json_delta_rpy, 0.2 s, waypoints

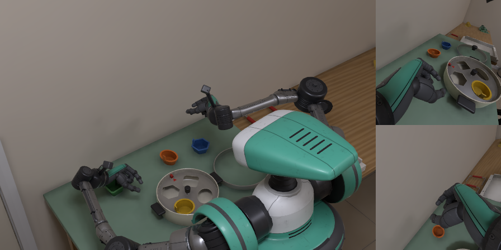R 549 -68 1156, 76 36 -54, 41 -91 -4, 14, tips 15 26 125, 16 66 126, 6 43 75, -10 40 66, -21 39 60. L 521 192 953, -51 -52 -69, -70 71 -1, 11, tips 15 -28 124, 15 -65 125, 7 -44 75, -10 -40 66, -21 -39 59. Base. Camera -604 763 2286, 62 -44 -65, -59 -81 -2

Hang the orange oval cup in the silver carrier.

{"right": {"position": {"x": 12.7, "y": 19.0, "z": -48.7}, "rotation": {"roll": -2.2, "pitch": 4.3, "yaw": -1.9}, "grip": 0.09, "thumb": {"thumb_x": 0.0, "thumb_y": 2.9, "thumb_z": -0.5}, "index": {"index_x": -0.1, "index_y": -3.9, "index_z": -0.6}, "middle": {"middle_x": 0.0, "middle_y": 0.0, "middle_z": -1.0}, "ring": {"ring_x": -0.1, "ring_y": 0.1, "ring_z": -0.3}, "little": {"little_x": 0.0, "little_y": 0.0, "little_z": -1.0}}, "left": {"position": {"x": 27.0, "y": 14.5, "z": -0.3}, "rotation": {"roll": 1.0, "pitch": -0.8, "yaw": 10.0}, "thumb": {"thumb_x": 0.2, "thumb_y": -0.4, "thumb_z": 0.0}, "index": {"index_x": -0.9, "index_y": 0.3, "index_z": 0.0}, "middle": {"middle_x": 0.0, "middle_y": 0.1, "middle_z": -0.6}, "ring": {"ring_x": -0.1, "ring_y": 0.7, "ring_z": -0.5}, "little": {"little_x": 0.2, "little_y": 0.0, "little_z": 0.0}}, "base": {"forward": 0.2, "left": 0.1, "turn_left": 0.0}}
